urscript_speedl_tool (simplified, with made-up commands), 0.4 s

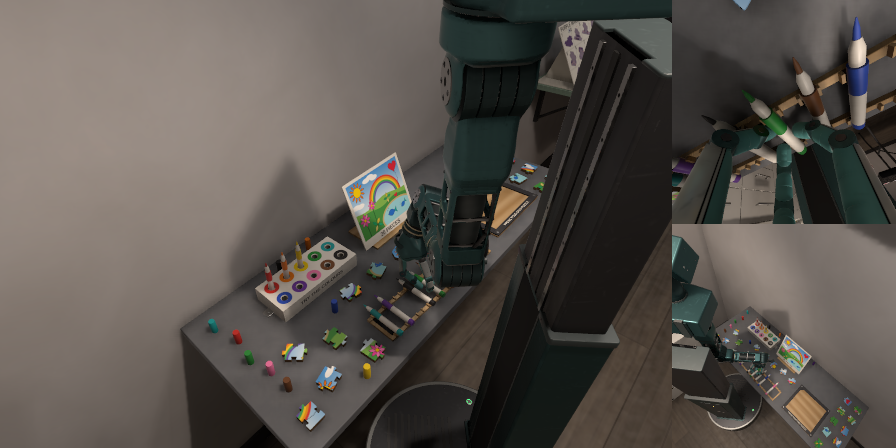R 184 851 756, 28 91 -31, 90 -36 -24, 22, tips 0 -18 152, 17 10 152, -16 9 153. Base. Camera 873, -4 64 77, 100 7 0

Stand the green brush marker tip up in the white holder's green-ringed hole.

speedl(in_tool([0.000, 0.000, 0.000, 0.00, 0.00, 0.00]), a=5)
rq_move(230)
set_thumb([0.000, 0.003, -0.002])
set_index([-0.007, -0.003, -0.002])
set_middle([0.012, -0.008, -0.003])
set_base([0.000, 0.000, 0.000])
